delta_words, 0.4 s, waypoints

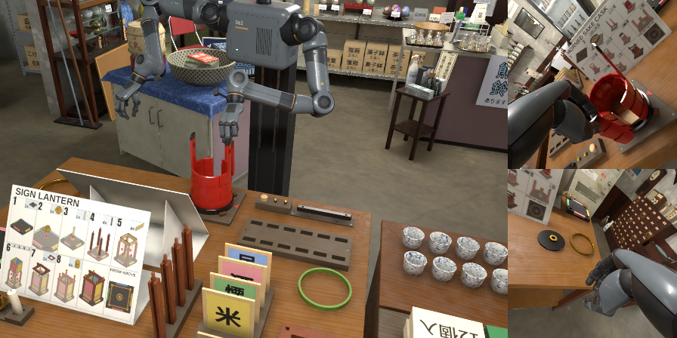R -485 730 1621, -1 100 0, -74 0 -68, 17, tips 17 30 123, 25 64 125, 6 63 125, -13 40 67. L -65 713 1383, 10 99 -9, 27 6 96, 1, tips 17 -37 123, 24 -56 124, 6 -54 124, -13 -42 57. Base. Camera 938, 2 51 86, 100 -4 0

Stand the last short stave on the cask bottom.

R right 0 open 1t500500500i500501500m500500500r500500500 L left 35 down 23 near 1 tipaway 0 close 1t504472487i499516493m500515492r500500500 B500500500
